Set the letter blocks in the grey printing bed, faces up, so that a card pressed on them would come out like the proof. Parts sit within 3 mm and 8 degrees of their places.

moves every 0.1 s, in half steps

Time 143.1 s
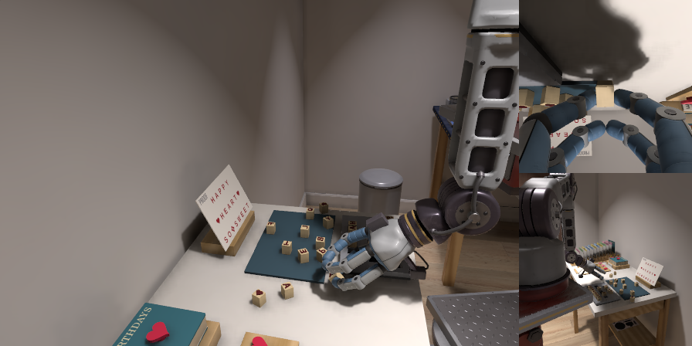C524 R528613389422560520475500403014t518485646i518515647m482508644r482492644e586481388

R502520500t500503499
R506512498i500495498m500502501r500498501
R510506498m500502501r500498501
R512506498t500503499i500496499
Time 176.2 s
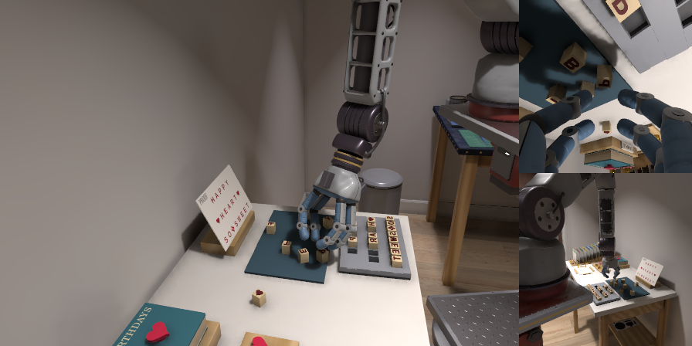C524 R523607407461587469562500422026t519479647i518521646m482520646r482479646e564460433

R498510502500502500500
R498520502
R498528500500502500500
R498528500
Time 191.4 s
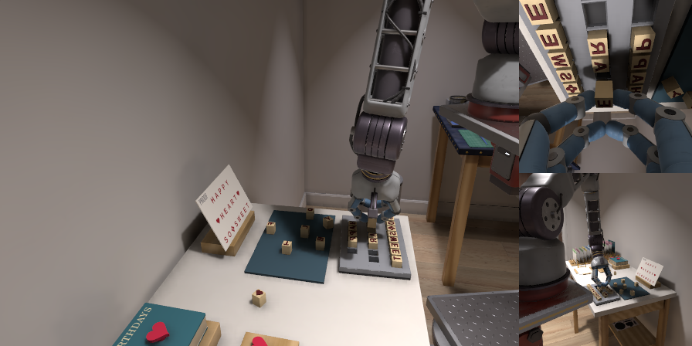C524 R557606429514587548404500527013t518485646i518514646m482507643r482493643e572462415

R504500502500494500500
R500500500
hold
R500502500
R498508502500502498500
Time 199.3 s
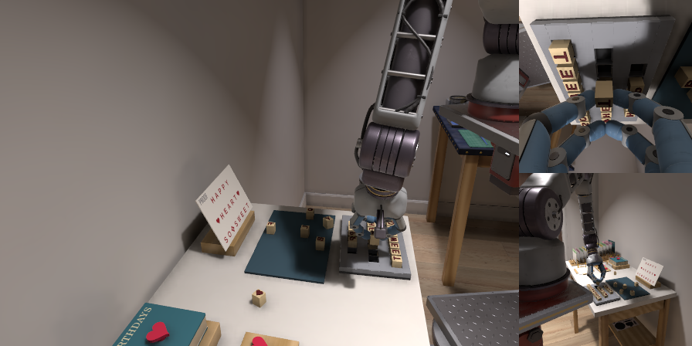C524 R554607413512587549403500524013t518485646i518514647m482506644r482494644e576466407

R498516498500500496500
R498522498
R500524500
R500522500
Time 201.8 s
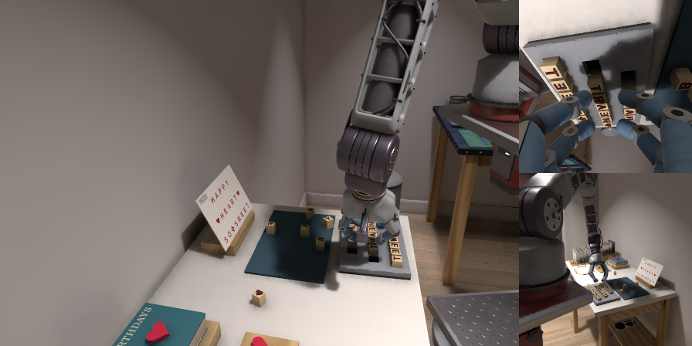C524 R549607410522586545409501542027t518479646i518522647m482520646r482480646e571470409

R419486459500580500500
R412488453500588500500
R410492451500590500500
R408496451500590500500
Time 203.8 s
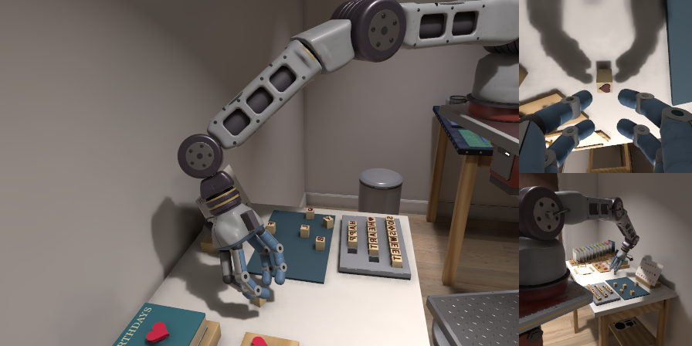C524 R495612379538587468564500577027t518479646i518522647m482520646r482480646e548512429

R500526500
R500518500
hold
hold
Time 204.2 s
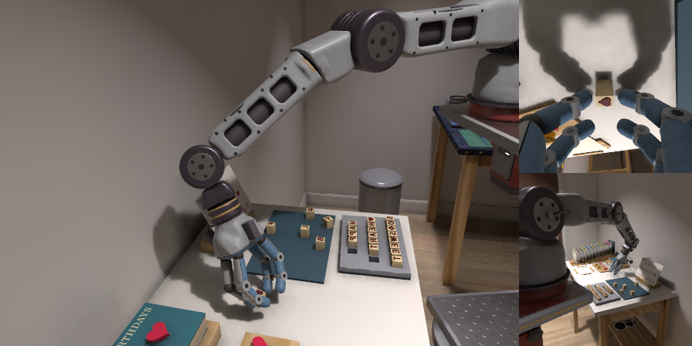C524 R495616379538587468564500577027t518479646i518522647m482520646r482480646e548516429

hold
hold
R500502500t500501500i500498500m500499500r500501500
R500504500500500498500t500504500i500495500m500496500r500504500
R500502500i500495500
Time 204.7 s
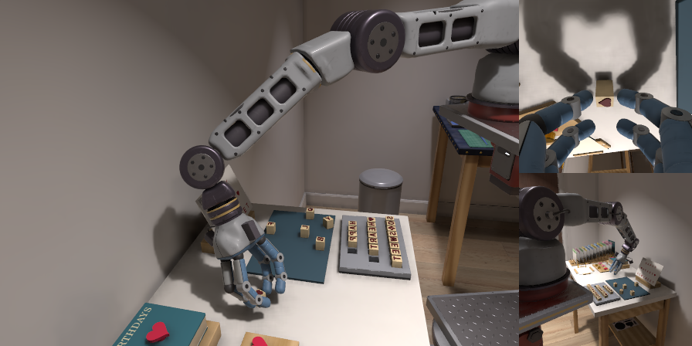C524 R495616379538587468564500577023t518480646i518520647m482519646r482481646e548516429

Rt500504500i500495499m500496500r500504500
R500496500t500504500i500495499m500496500r500504500
R500496500t500504500i500496500m500496500r500504500
R500482500t500501499i500497499m500498499r500502499
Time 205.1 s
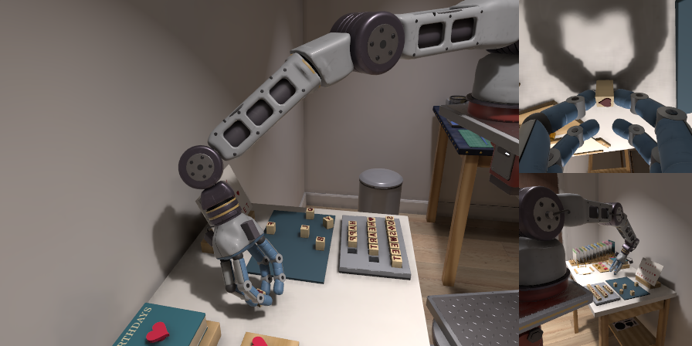C524 R495616379539586468564500577016t518484647i518516647m482514646r482486646e548516429

R500470500t500504498i500492497m500494498r500506498
R500454500t500508497i500487495m500490496r500510496
R502452502500498500500t500508497i500488495m500491496r500509496
R512462506500488500500t500510497i500487495m500493497r500507497
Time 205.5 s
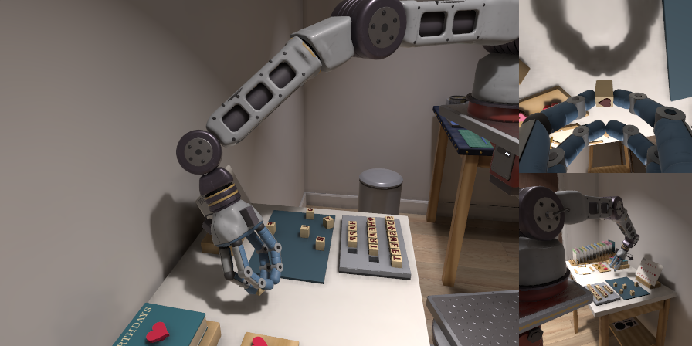C524 R495608379539587468564500577013t518485646i518514646m482507643r482493643e548509429

R526480511500474500500
R551488520500452500500
R569486532500432500500
R583486537500418500500
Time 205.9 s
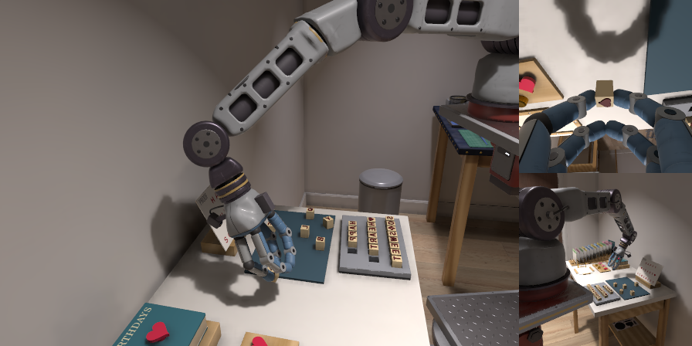C524 R504604383546587481538501593013t518485646i518514646m482506643r482494643e550501427

R589488541502412500500
R593490541502410500500
R594494543502408500500
R592498543502408500500
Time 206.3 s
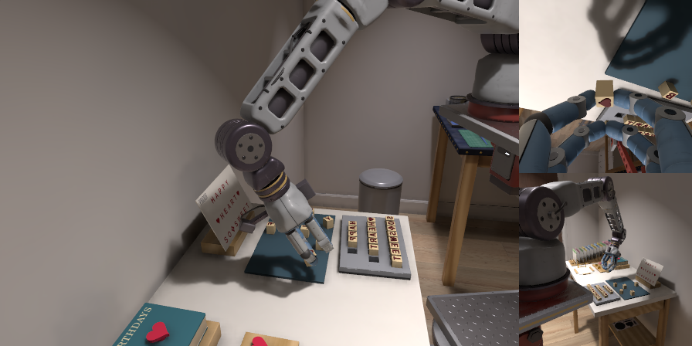C524 R523603393548587511477500597013t518485646i518514646m482506643r482494643e557487420

R589502541502408500500
R589508541500408500500
R587510539500410498500
R581512535502418500500
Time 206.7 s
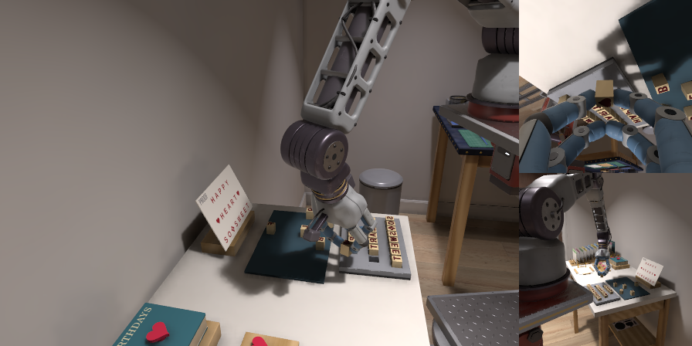C524 R540604402532587538423501564013t518485646i518514646m482506643r482494643e567474411

R571514532502426500500
R555512524500444500500
R537508517500462500500
R518504507500480500500
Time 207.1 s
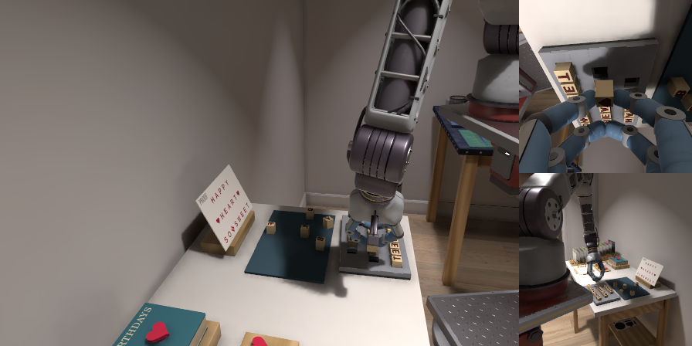C524 R551606408514587548404500527013t518485646i518514646m482506643r482494643e576468406

hold
hold
R500508500500504498500
R500518500500504496500
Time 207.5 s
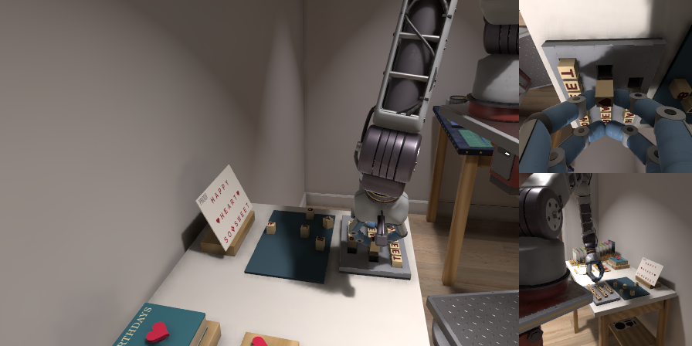C524 R552607408513587548403501525013t518485646i518514646m482506643r482494643e576468405

R498524500500504496500
R500524502
R500522502
R500520500
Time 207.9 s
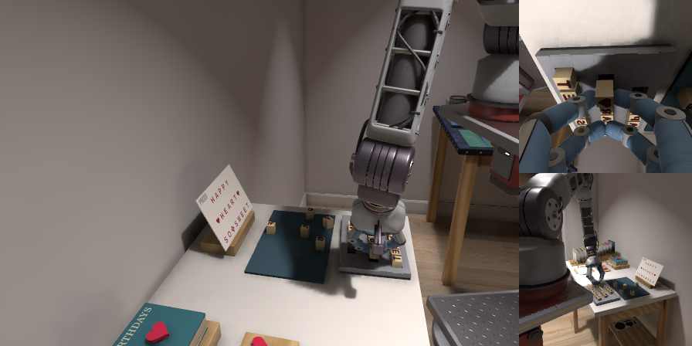C524 R552611408515587548404502526013t518485646i518514646m482506643r482494643e574472404

R500516500
R500514500
hold
hold
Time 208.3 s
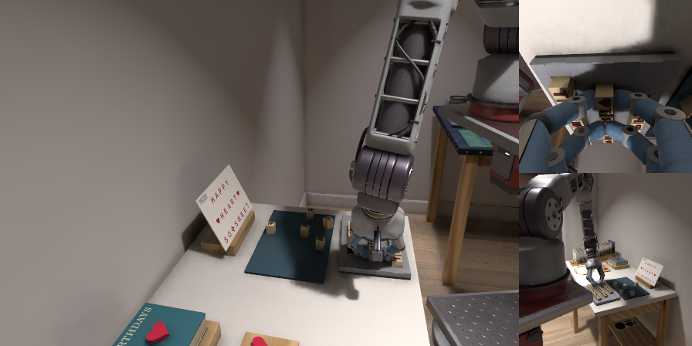C524 R552614408515587548404502526013t518485646i518514646m482506643r482494643e573474404

hold
hold
R500502500t500505498i500493498m500498499r500502499
Rt500499500i500499500m500499500r500501500
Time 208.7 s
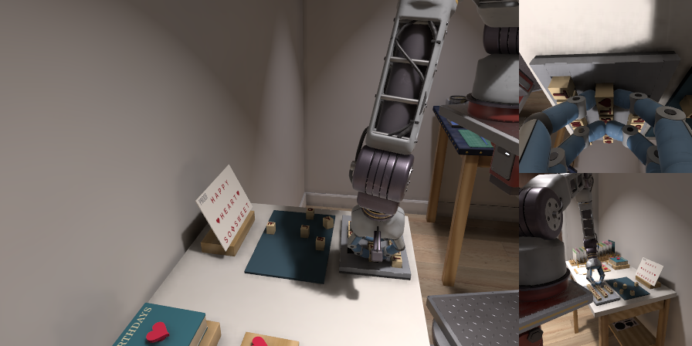C524 R552614408515587548404502526013t518485647i518514646m482506643r482494643e573474404

Ri500501500m500501500r500499500
R500500500
R500498500t500500499i500502500m500501500r500499500
R500496500t500499500i500502500m500502500r500498500
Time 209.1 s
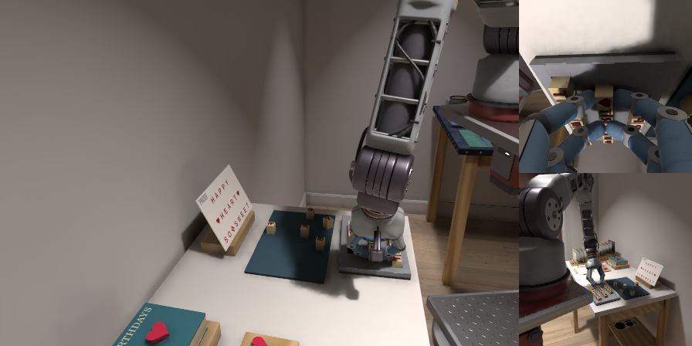C524 R552614408515587548404502526017t518483647i518516646m482508643r482492643e573474404

R500490500t500495500i500505500m500506500r500494500
R500482500i500505500m500509502r500491502
R500472500t500497500i500503500m500509503r500491503
R498468504500502500500m500507503r500493503
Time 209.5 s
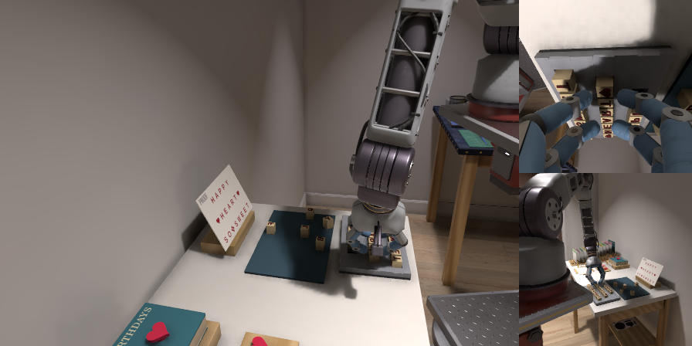C524 R552611408515587548404502526026t518479647i518521646m482516645r482484645e574471405

R491472520498514500500m500505501r500495501
R480476545498532502500m500503501r500497501
R465480581494558504500
R452480610492578506500
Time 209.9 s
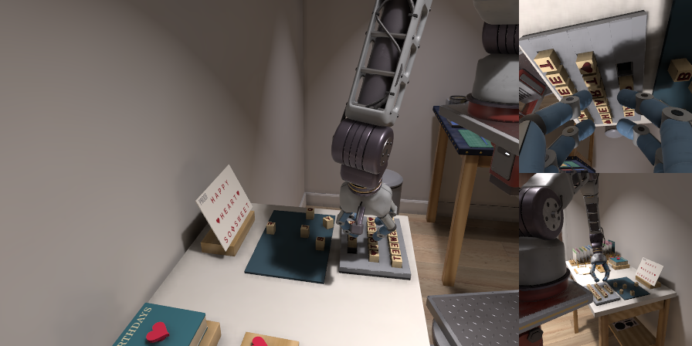C524 R549606416523588542411501546026t518479647i518521646m482520647r482479647e570466414

R446494626492588508500
R450508618496584508500
R461518591498566506500
R472518561498546506500
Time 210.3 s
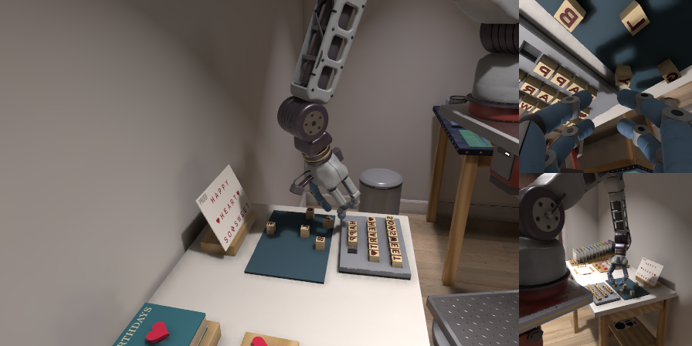C524 R539606439537591521450500587026t518479647i518521646m482521647r482479647e558465439

R485512531500522504500
R494504510500508502500
R500500500500500500500
hold
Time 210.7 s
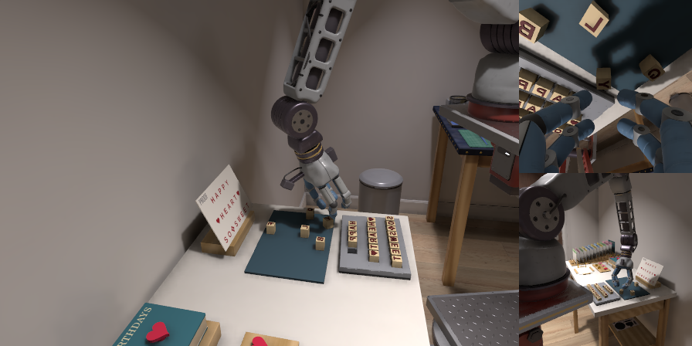C524 R538608442537591516459500591026t518479647i518521646m482521647r482479647e556466443

hold
R502512498500502500500
R504522498
R502530498
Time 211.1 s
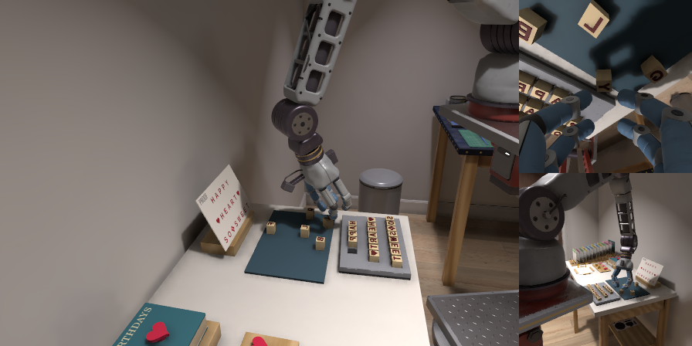C524 R538610442537591516460500592026t518479647i518521646m482521647r482479647e555468443

R500528500
R500524500
R502516500
R500508500
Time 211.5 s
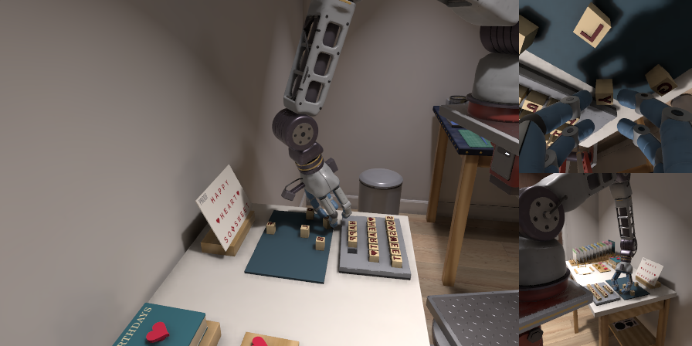C524 R538614442537591516460500592026t518479647i518521646m482521647r482479647e553472442

R500504500
hold
hold
Rt500504500i500497500m500496500r500504500
R500502500t500505500i500496500m500494500r500506500
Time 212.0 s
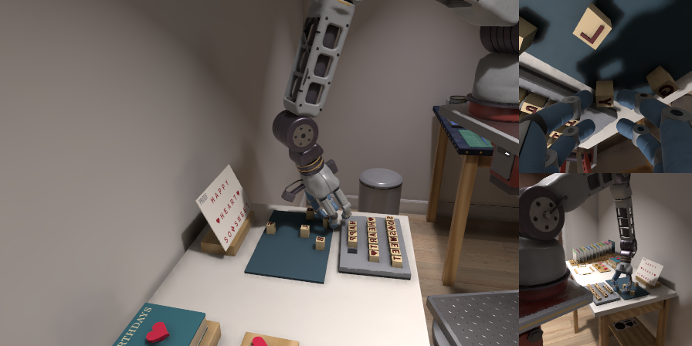C524 R538615442537591516460500592023t518481647i518519646m482519647r482481647e553472442

Rt500505500i500496500
R500500500t500505500i500496500m500495500r500505500
R500496500t500504500i500496500
R500494500t500501500i500499500
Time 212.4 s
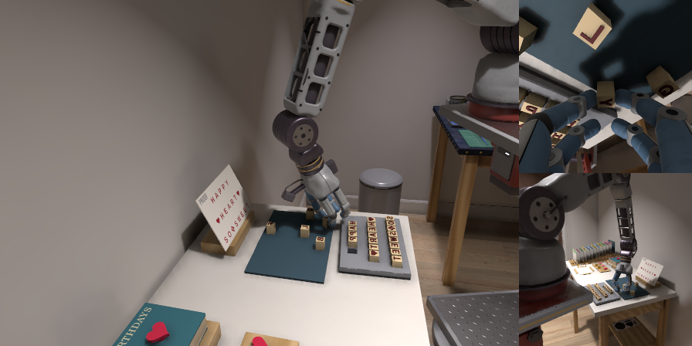C524 R538615442537591516460500592016t518485647i518517647m482513647r482486647e553472442

R500486500t500504498i500494498m500494498r500506498
R500474500t500507497i500489496m500490496r500510496
R500462500t500509496i500487494m500488494r500512494
R500458498500498500500i500487495m500492496r500508496
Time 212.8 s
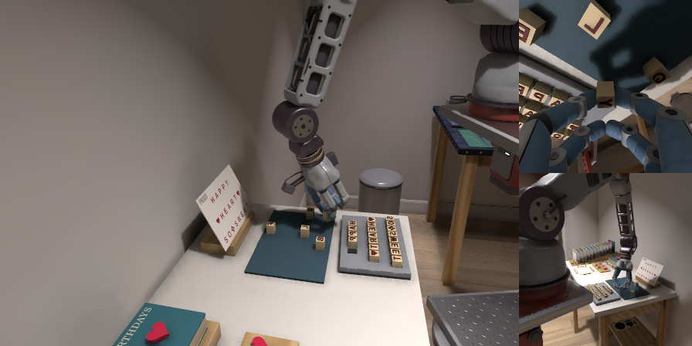C524 R538609442537591516460500592013t518486646i518515646m482506644r482494644e555468443

R503466484500486500500t500510496i500486495m500493497r500507497
R507478468500468500500
R516484439502440500500
R519488417502420500500
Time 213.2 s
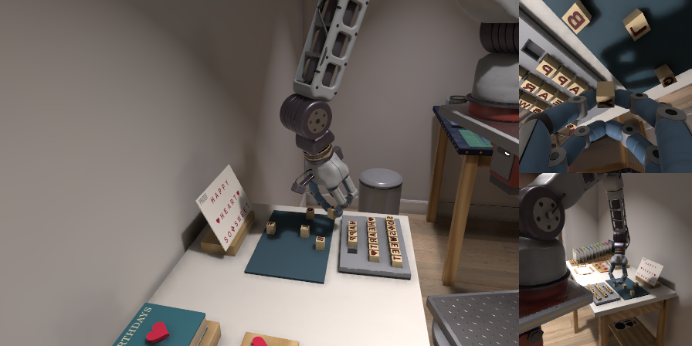C524 R540604434531591527435500576013t518486646i518515646m482506644r482494644e560463436

R523498403500410500500
R521510411500414498500
R516514429500430500500
R510514452500452500500
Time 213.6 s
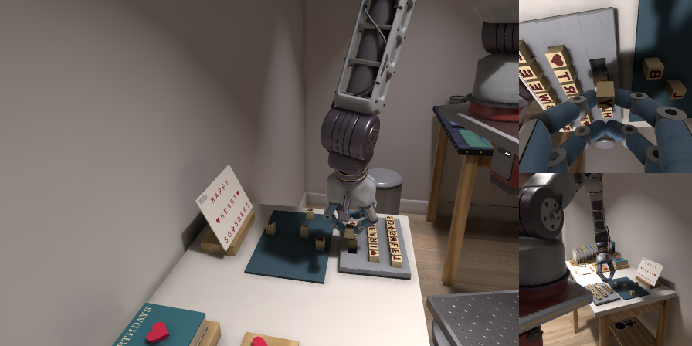C524 R543606418512591539405500531013t518486646i518515646m482506644r482494644e569464417

R505508476498476500500
hold
R500500500
R500500500500500500500
R500502500
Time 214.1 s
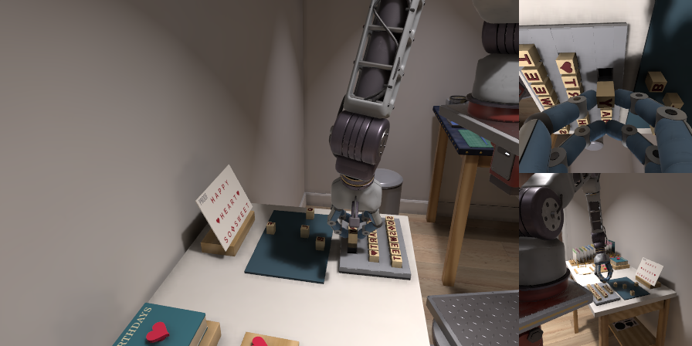C524 R543607416510591539403500524013t518486646i518515646m482506644r482494644e571464415

R500508500
R500516500500500502500
R502522500
R502524500
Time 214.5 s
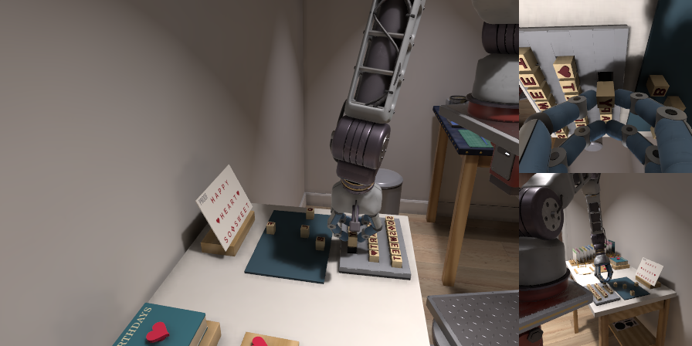C524 R543609416509591539403499524013t518486646i518515646m482506644r482494644e570466414

R500524500
R500520500
R500516500
R500514500
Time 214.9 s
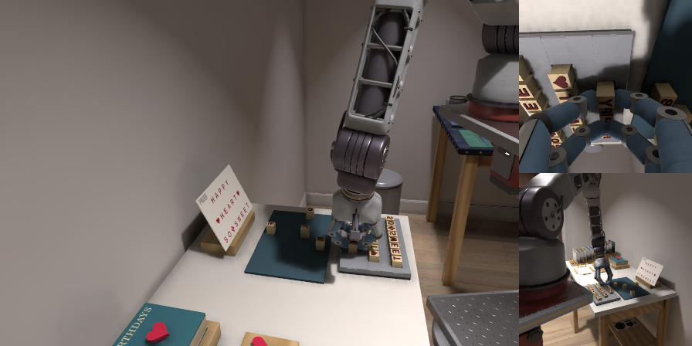C524 R544614416509591539403499524013t518486646i518515646m482506644r482494644e569470413

hold
hold
hold
R500502500t500507498i500489496m500495498r500505498
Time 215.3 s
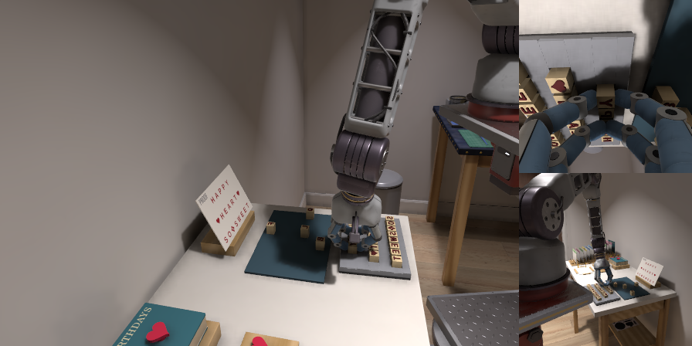C524 R544615416509591539403499524013t518486646i518515646m482506644r482494644e569470412

Rt500502499i500496499m500498499r500502499
Rt500499500i500501500m500501500r500499500
R500500500
Rt500499500i500501500m500501500r500499500
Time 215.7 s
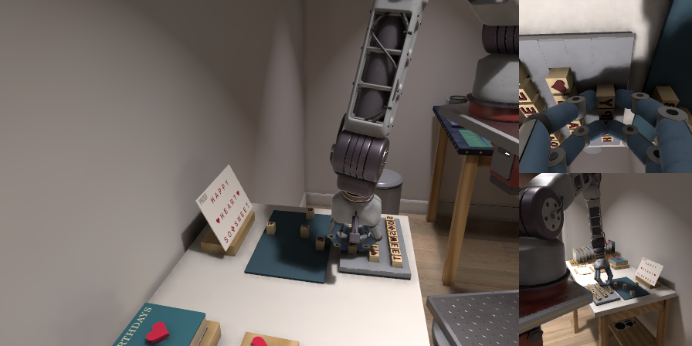C524 R543615416509592539403499524016t518485646i518517646m482507644r482493644e569470412

R500496500t500499500i500501500m500501500r500499500
R500486500t500497500i500503500m500503500r500497500
R500472500t500493500i500507500m500510501r500490501
R500460500t500490500i500509500m500515502r500485502
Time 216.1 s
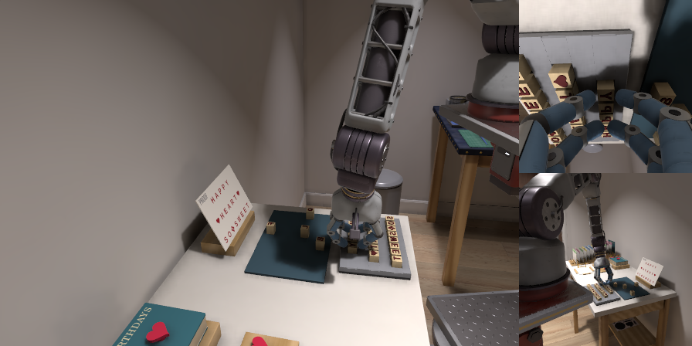C524 R543612416509592539403499524023t518481646i518520647m482511644r482489644e569468413

R498452502t500489500i500511500m500517502r500483502
R496446502t500489500i500511500m500516501r500484501
R490436502t500489500i500512500m500514501r500486501
R484406505t500489500i500512500m500513500r500487500
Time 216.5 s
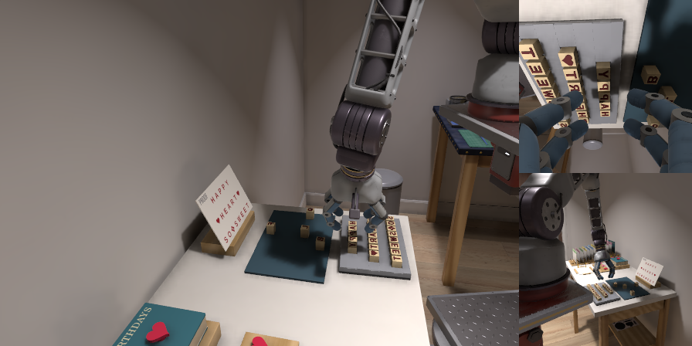C524 R543601416509592539403499524050t518467647i518533647m482530646r482470646e573460416

R478380507t500489500i500512500m500513500r500488500
R482388505t500494500i500507500m500509500r500491500
R486422502t500497500i500503500
R492462502502500500500
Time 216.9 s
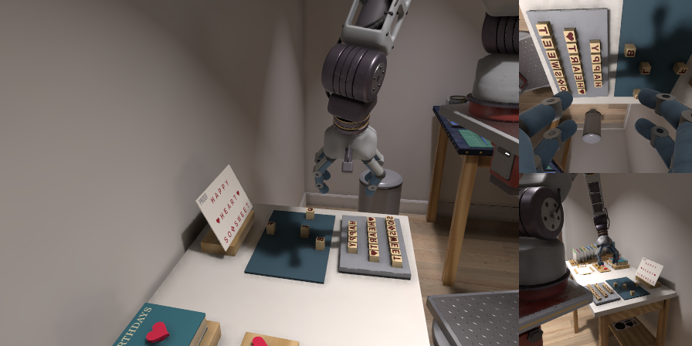C524 R539580417509592539403499524070t518457647i518543647m482542647r482458647e580446423

R496486502
hold
hold
hold
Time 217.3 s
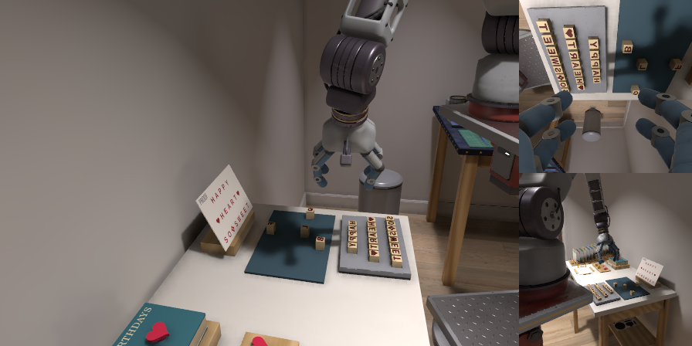C524 R539578417509591540403499524070t518457647i518543647m482543647r482457647e581445424

hold
hold
hold
hold
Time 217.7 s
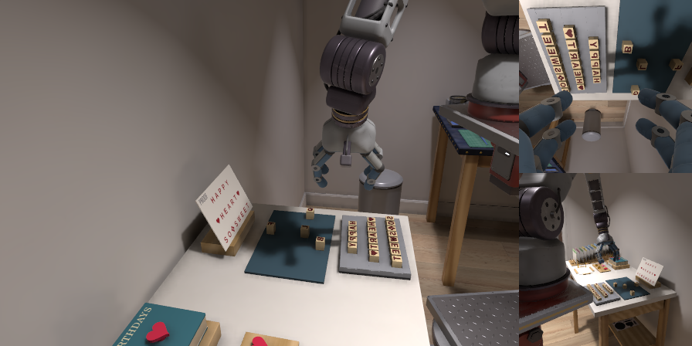C524 R539578417509591540403499524070t518457647i518543647m482543647r482457647e581445424

hold
